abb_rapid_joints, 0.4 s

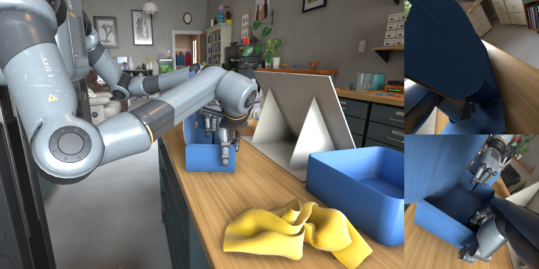R joints 10 28 -19 113 56 -80 -34, 490 -119 843, -4 4 -100, 36 93 3, 39, tips 16 7 124, 25 62 124, 6 64 123, -17 101 118. L joints 24 34 -29 101 77 -78 -55, 503 82 841, -1 -9 -100, 6 99 -9, 0, tips 16 -44 106, 25 -58 109, 6 -45 63, -14 -43 56. Torso joints 676. Base. Camera 250 -754 1096, 25 93 -27, 96 -27 -1
T_ROB_R: MoveAbsJ [9.8,27.9,-19.4,112.7,56.2,-79.6,-34.4], vmax, fine, tool0;
T_ROB_R: g_MoveTo 39.0;
T_ROB_R: Set_thumb [15.8,7.4,123.8];
T_ROB_R: Set_index [24.9,62.0,124.0];
T_ROB_R: Set_middle [5.6,63.9,122.6];
T_ROB_R: Set_ring [-17.5,100.8,118.5];
T_ROB_L: MoveAbsJ [23.7,33.9,-29.3,101.3,76.6,-78.0,-54.8], vmax, fine, tool0;
T_ROB_L: g_MoveTo 0.0;
T_ROB_L: Set_thumb [16.1,-44.3,105.5];
T_ROB_L: Set_index [24.9,-57.7,108.8];
T_ROB_L: Set_middle [5.6,-44.8,63.0];
T_ROB_L: Set_ring [-13.6,-43.0,56.2];
Set_torso [675.7];
Set_base [0.0,0.0,0.0];

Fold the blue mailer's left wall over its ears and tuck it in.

T_ROB_R: MoveAbsJ [9.2,28.3,-19.2,112.8,55.9,-79.7,-34.2], vmax, fine, tool0;
T_ROB_R: g_MoveTo 36.3;
T_ROB_R: Set_thumb [15.7,8.6,123.7];
T_ROB_R: Set_index [24.9,58.6,125.2];
T_ROB_R: Set_middle [5.6,64.3,122.1];
T_ROB_R: Set_ring [-16.4,92.9,123.0];
T_ROB_L: MoveAbsJ [23.7,33.8,-29.5,101.1,76.4,-77.8,-54.9], vmax, fine, tool0;
T_ROB_L: Set_thumb [24.0,-64.0,90.2];
T_ROB_L: Set_index [23.9,-38.5,95.3];
T_ROB_L: Set_middle [5.6,-44.8,62.9];
T_ROB_L: Set_ring [-13.4,-42.5,56.7];
